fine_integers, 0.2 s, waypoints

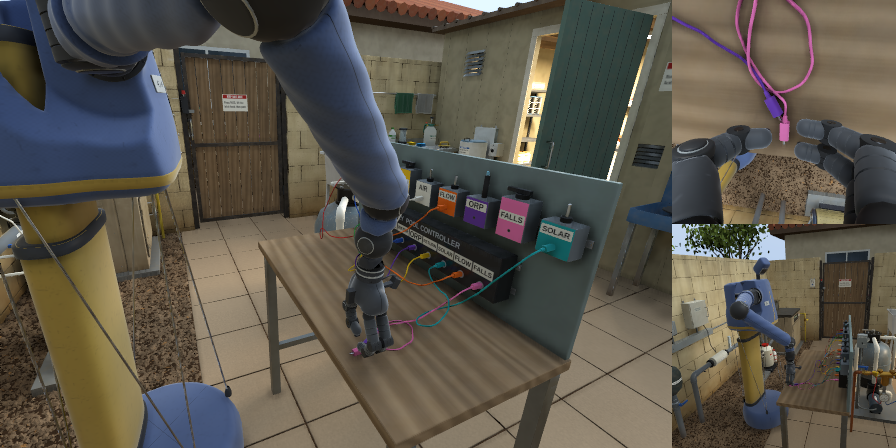R 558 -481 35, -1 9 -100, 12 -99 -9, 27, tips 0 -26 159, 15 24 160, -15 24 160. Base. Camera 278 -1074 550, 31 89 -33, 94 -33 2
55751,-48148,3526,-30460,-1839,66,2681,0,-2556,15852,1517,2364,16006,-1517,2384,15965,0,0,0

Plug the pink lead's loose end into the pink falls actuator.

54545,-48163,1909,-30571,-1931,106,1997,0,-2216,15850,1517,1866,16006,-1517,1992,15963,22,1,0
